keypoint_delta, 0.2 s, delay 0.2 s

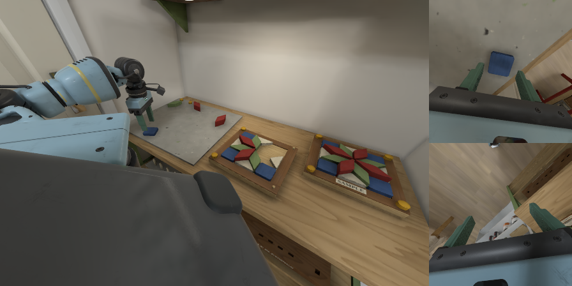R 292 140 -111, 0 100 0, -37 0 93, 110. L -281 324 536, 1 100 1, -5 1 -100, 64. Base. Head 68 39. Camera 1202, 0 63 78, 100 0 0

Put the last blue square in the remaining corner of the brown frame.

L501528500 B500500500 E499500
